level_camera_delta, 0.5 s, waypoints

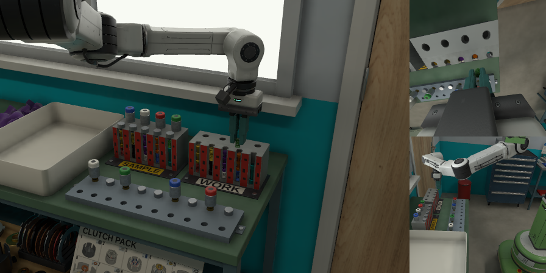R 92 483 993, -1 100 -1, 93 0 -37, 12. Base. Camera 1434, 1 44 90, 100 -2 0

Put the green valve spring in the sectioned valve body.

R543515512501500499497 B500500500
